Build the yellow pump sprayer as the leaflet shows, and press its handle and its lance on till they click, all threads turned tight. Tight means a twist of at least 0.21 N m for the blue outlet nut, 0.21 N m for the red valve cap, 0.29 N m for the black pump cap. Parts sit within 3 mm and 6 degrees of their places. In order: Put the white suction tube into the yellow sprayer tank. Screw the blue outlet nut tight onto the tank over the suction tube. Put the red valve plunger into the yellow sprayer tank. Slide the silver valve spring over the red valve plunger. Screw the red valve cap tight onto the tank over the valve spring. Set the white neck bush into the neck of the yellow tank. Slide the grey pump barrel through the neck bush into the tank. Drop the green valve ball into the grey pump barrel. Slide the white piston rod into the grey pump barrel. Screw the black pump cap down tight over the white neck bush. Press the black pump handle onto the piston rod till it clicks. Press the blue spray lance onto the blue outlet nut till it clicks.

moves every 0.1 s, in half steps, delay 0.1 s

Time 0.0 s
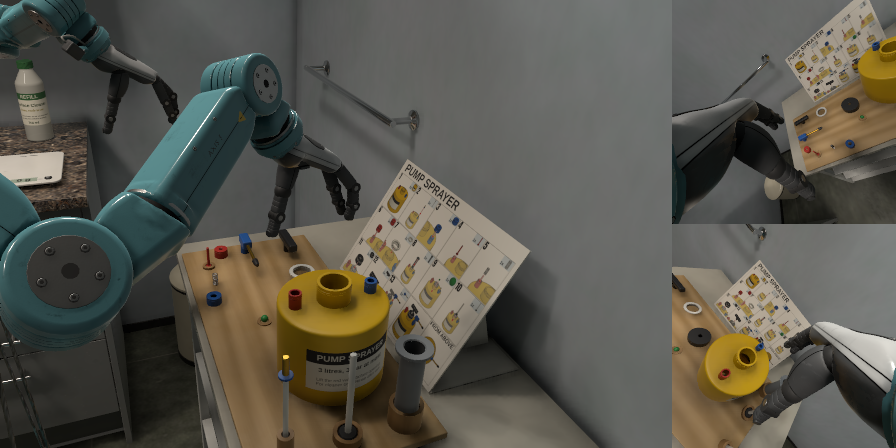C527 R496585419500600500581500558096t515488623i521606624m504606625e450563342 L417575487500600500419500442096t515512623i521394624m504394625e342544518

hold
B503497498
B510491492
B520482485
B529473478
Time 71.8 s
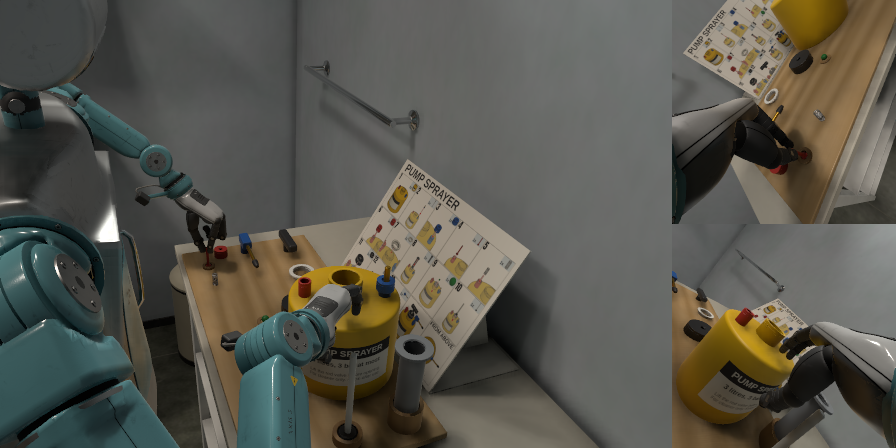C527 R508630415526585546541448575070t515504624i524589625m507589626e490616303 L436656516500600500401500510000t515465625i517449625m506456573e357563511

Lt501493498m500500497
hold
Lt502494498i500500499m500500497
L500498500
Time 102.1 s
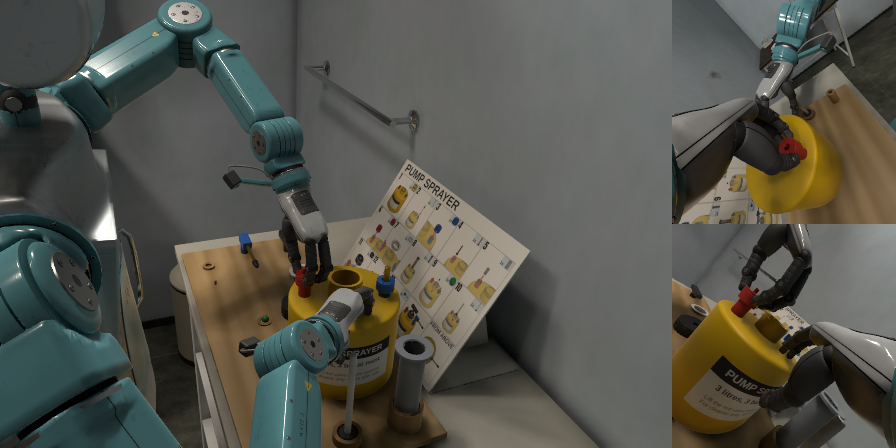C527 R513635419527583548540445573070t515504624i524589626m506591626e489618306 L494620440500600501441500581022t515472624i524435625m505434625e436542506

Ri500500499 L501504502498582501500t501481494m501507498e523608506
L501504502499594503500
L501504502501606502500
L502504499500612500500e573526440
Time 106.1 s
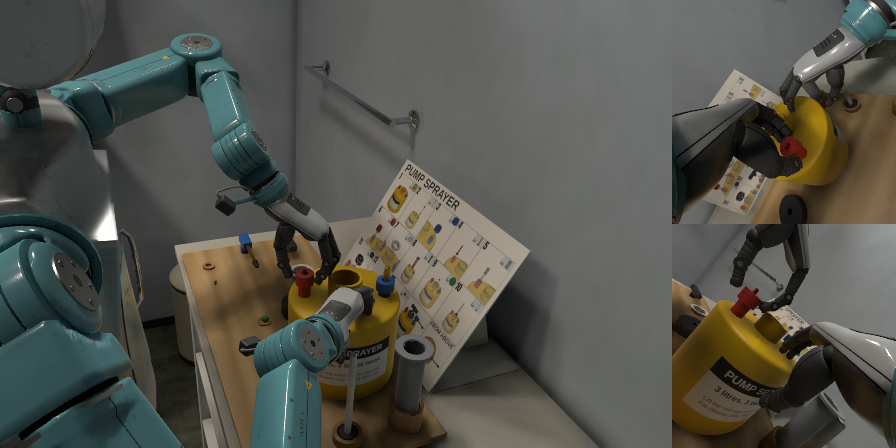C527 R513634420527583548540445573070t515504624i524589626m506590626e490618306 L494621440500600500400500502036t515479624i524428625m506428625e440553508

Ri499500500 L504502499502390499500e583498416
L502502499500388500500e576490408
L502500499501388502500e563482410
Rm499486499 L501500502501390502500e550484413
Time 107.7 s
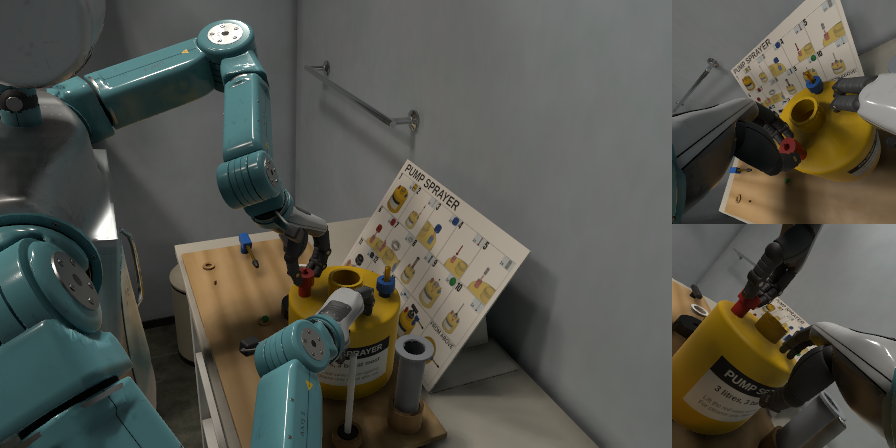C527 R513634420527583548540445573070t515504624i524590625m506590625e490618306 L494621439500600500431500428023t516472624i524435625m506433625e459544483

L500502500500610500500e430494583
L499500503500610500500
Ri500499500m500485500 L499502503499608503500
L499502503498598501500e441490542
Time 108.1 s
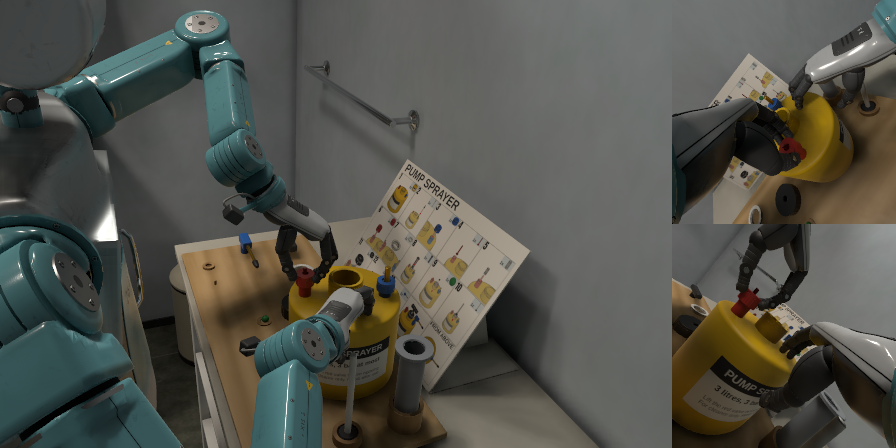C527 R514634420527583548540445573070t515504624i524590625m506590625e490618306 L494621439500600501400500501022t516472624i524435625m505433625e445543500

L499502503498586501500
L499502503498576501500
L501502502498564501500
L504502502498550501500t499482495e502480489
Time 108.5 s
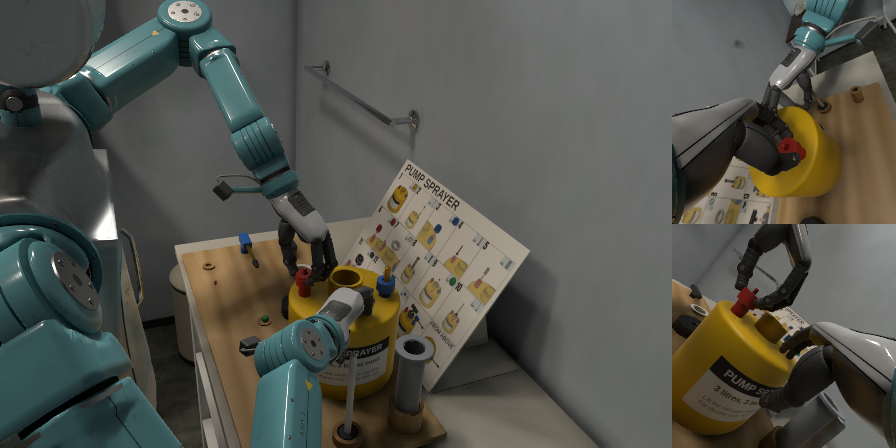C527 R514634420527583548540445573070t515504624i524589625m507589625e490618306 L494621440500600501419500559022t516471624i524435625m505433625e436539505

L504502502500544500500e499526513
Rm499486499 L504502502500544500500t499485496i499509498m501507497e497566531
L503502501500554500500t499481494i499510497m501508497e499590534
L504502502501570502500e510602522
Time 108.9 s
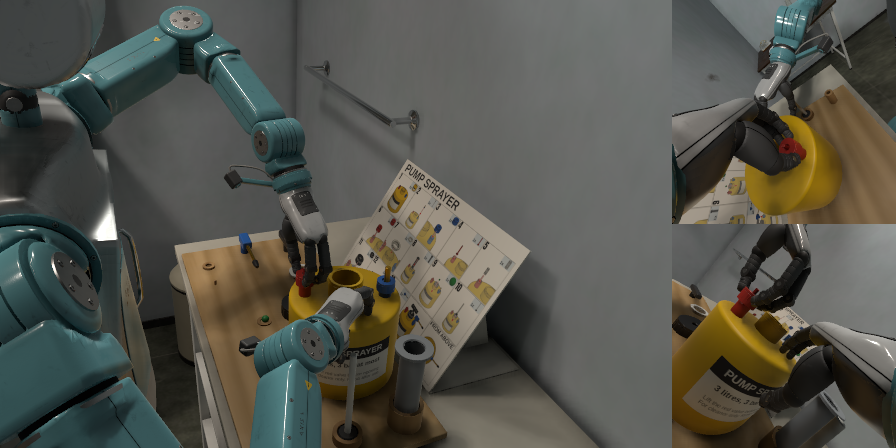C527 R513634420527583548540445573070t515504624i524589625m506589625e490618306 L494621440500600500449500586023t516472624i524435625m506434625e436547509

Rm500486499 L504502502501584502500i499509497
L504502502500594500500t500481494
L503502501500604500500
L504502499500610500500e573526440
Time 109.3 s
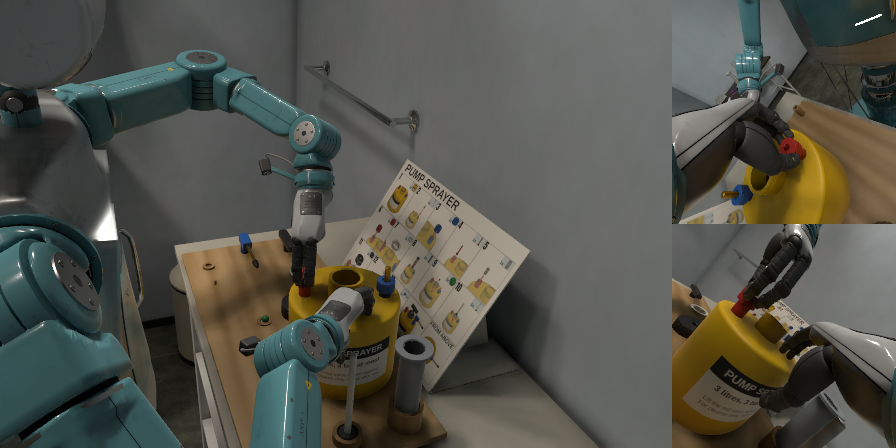C527 R513634420527583548540445573070t515504624i524589625m506589625e490618306 L494621440500600500504500600023t515472624i524436625m507433625e441560508

L504502499500612500500
L504502499501610502500e569508423
L504500499503608501500t500484495i498507498m499507497e564488416
L504500499503576501500t500493498i499503499m500503499
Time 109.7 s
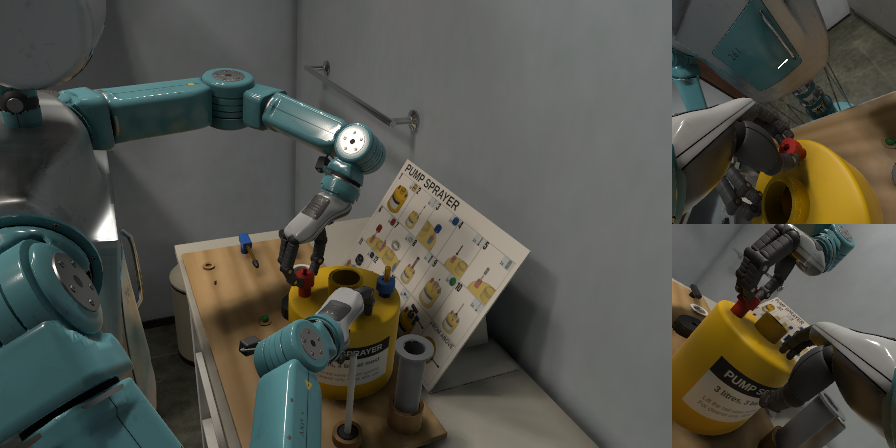C527 R514634420527583548540445573070t515504624i524589625m506589625e490618306 L494621440500600499582501558023t515472624i524435625m507433625e459564490

Ri499500500 L503500498503534501500t500501500i500499500m500499500
hold
Rm500487499 Lt500502500i500499500m500498500
Lt499502500i500498500m500498500
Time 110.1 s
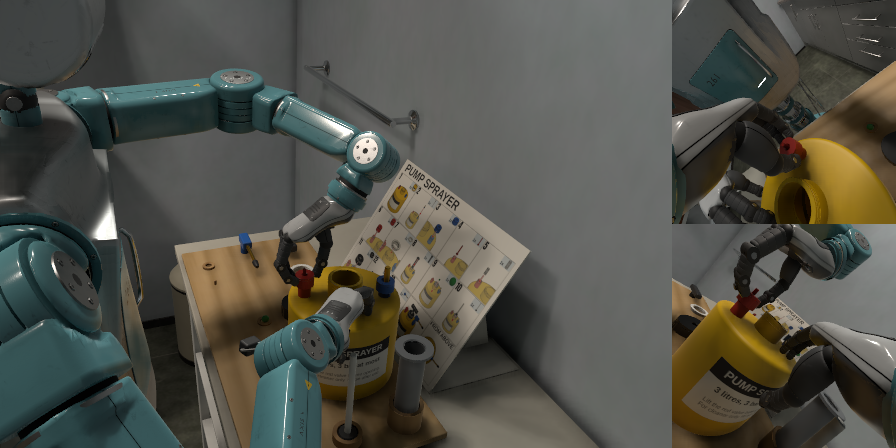C527 R514634420527583548540445573070t515504624i523589625m506589625e490618306 L494621440500600500589501545026t516474624i524433625m507432625e461563486

Ri501500500 Lt499504500i500496500m500496500
hold
L501502502500498500500t500503500m500499500
L501502502500468500500
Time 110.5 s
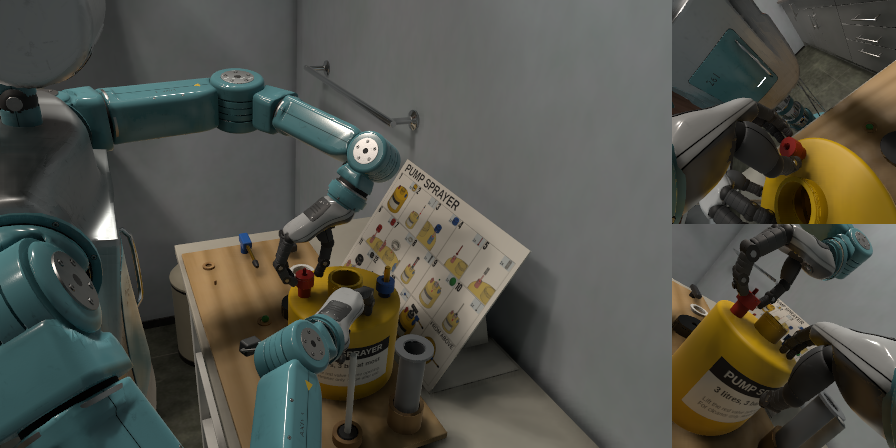C527 R514634420527583548540445573070t515504624i524589625m507589625e490618306 L494621440500600500589500545034t515478624i524429625m507428625e461563486

L500502500500424500500i500499500m499500500e463494553
Rm499487499 L500500500500398500500m500499500
L500500500500390500500
L500500500499388498500i499499500e428484572
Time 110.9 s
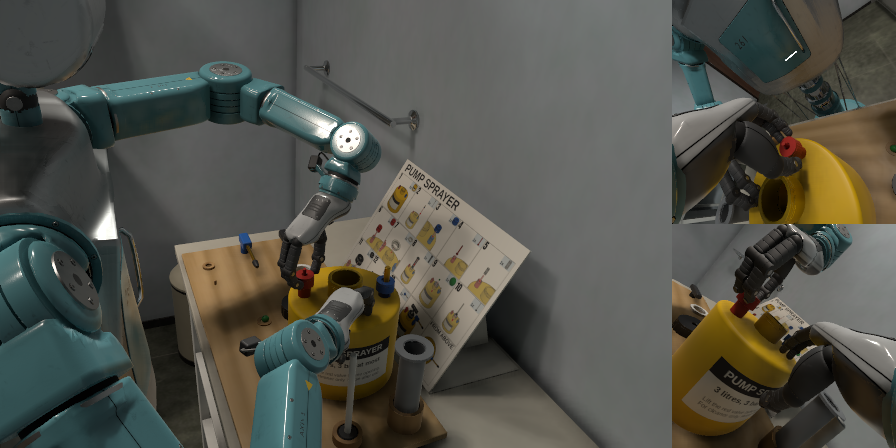C527 R514634420527583548540445573070t515504624i524589625m506589625e490618306 L494621440500600501551499586035t515478624i524429625m506428625e454562495

L501500502499390498500
L500500500497398499500e436460545
L502500499497410499500e453442524
L502500499499418498500
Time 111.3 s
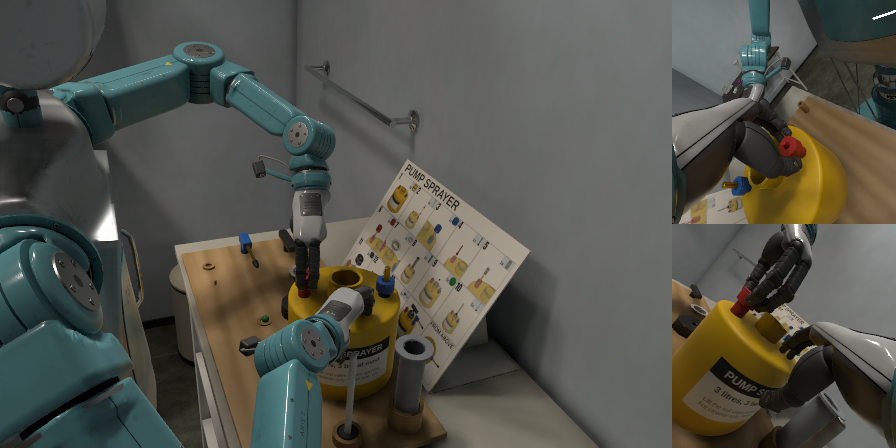C527 R513634420527583548540445573070t515504624i524589625m506589625e490618306 L494621440500600501468499595036t515478624i523428625m507427625e438553509

Rm500488500 L500500500500432500500e483422489
L500498500498444501500
L500500500500450500500e500446478
L499502498500452500500e498488497
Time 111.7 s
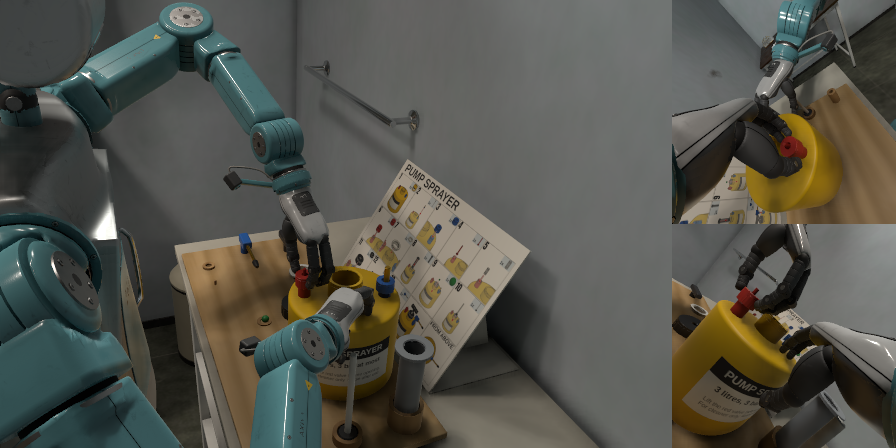C527 R513634419527583548540445573070t515504624i524590625m506590625e490618306 L494621440500600501430499572036t515478624i523428625m507427625e436539505

Ri499500500 L499502498498444501500e497536517
L502502499500426500500e507572522
L506500501501412497500
Ri500499500 L508498502501402497500
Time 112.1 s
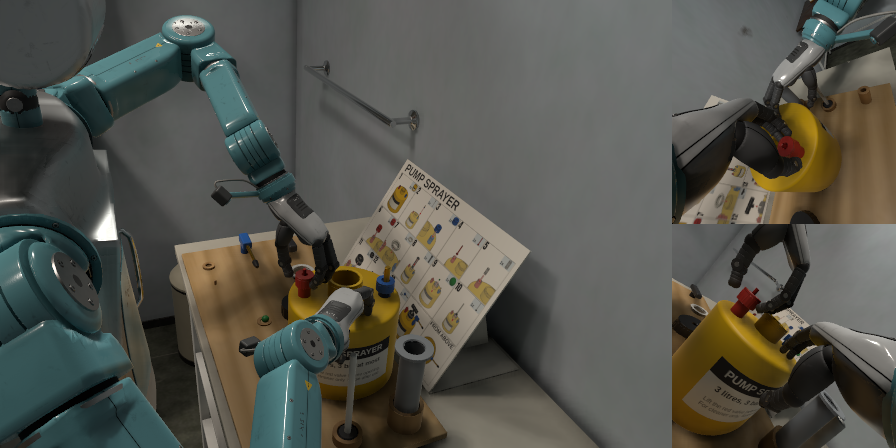C527 R513634420527583548540445573070t515504624i523590625m506589625e490618306 L493621439499600501404499528036t515478624i523428625m507427625e438549508

L506498498499394498500
L504500499500390500500e578508433
L503500501500390500500e579496413
L502502499503390501500e572496413
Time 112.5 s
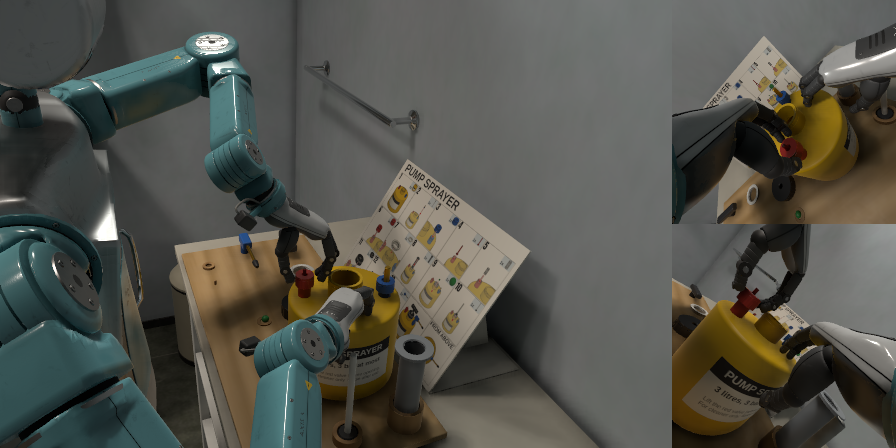C527 R513634420527583548540445573070t515504624i523589625m506589625e490618306 L494621439500600499413500451036t515478624i523428625m507427625e453551495

L502502499503388501500
L501502502503388501500e550506421
Ri501500500 L500502500501396502500t500498500i500502500m500502500e536486428
L502500499501432502500t500495500i500504500m500505500
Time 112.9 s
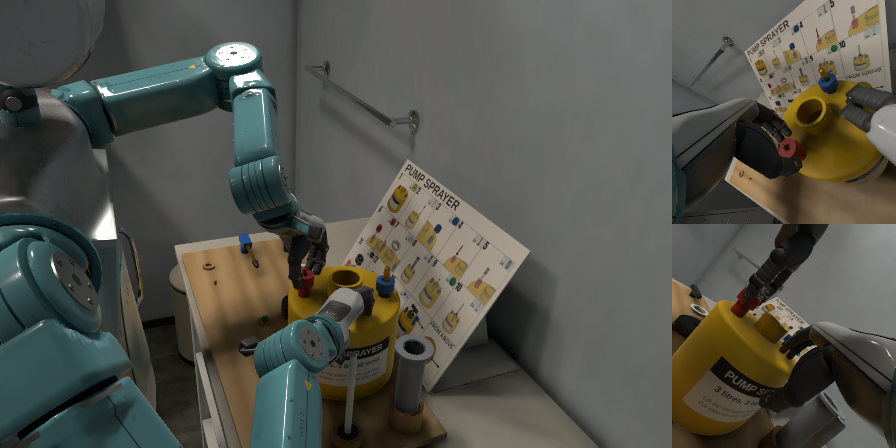C527 R513634419527583548540445573070t515504624i524589625m507589625e490618306 L494621439501600500475500403035t515478624i523428625m507428625e464551479

L500500500501472502500e507490478
Lt500496500i500504500m500505500
Ri500499500 L501500502t500501500i500504500m500505500
L503500501500504500500i500504500
